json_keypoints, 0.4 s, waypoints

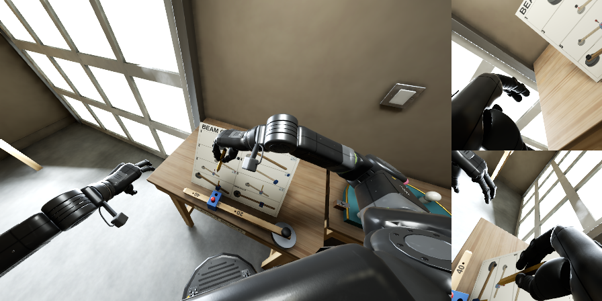R 383 -92 271, 17 19 -97, 72 65 25, 3, tips 15 37 124, 23 54 124, 6 57 125, -10 43 56, -22 42 51. L 441 201 170, 44 -5 -89, -67 64 -37, 84, tips 15 3 124, 24 -97 126, 7 -97 125, -10 -40 66, -21 -39 60. Base. Head -15 47. Camera 68 -20 656, 66 -18 -73, -26 -97 0
{"right": {"points": [362.3, -114.4, 387.3, 374.6, -99.4, 268.3, 391.5, -84.1, 274.3], "thumb": [14.6, 37.2, 124.4], "index": [22.8, 54.2, 124.3], "middle": [5.9, 57.2, 125.4], "ring": [-9.8, 43.1, 56.0], "little": [-21.8, 41.9, 50.8]}, "left": {"points": [387.5, 206.5, 277.1, 405.7, 234.5, 150.6, 475.9, 167.3, 188.9], "thumb": [14.9, 3.0, 124.3], "index": [24.0, -96.5, 125.6], "middle": [6.6, -96.6, 125.3], "ring": [-9.8, -39.9, 65.9], "little": [-21.4, -38.6, 59.6]}, "base": [0.0, 0.0, 0.000], "head": [-0.262, 0.821]}

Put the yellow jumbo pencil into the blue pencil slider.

{"right": {"points": [316.5, -66.2, 295.0, 347.4, -67.6, 178.6, 360.0, -52.9, 183.5], "thumb": [14.0, 43.8, 122.4], "index": [22.8, 54.5, 124.4], "middle": [5.6, 51.3, 122.8], "ring": [-9.9, 42.6, 57.4], "little": [-21.1, 41.0, 51.4]}, "left": {"points": [387.4, 206.9, 277.0, 405.6, 234.8, 150.4, 475.8, 167.6, 188.9], "thumb": [14.9, 2.9, 124.3], "index": [24.0, -96.6, 125.6], "middle": [6.6, -96.7, 125.3], "ring": [-9.9, -39.8, 65.9], "little": [-21.5, -39.7, 58.3]}, "head": [-0.261, 0.821]}
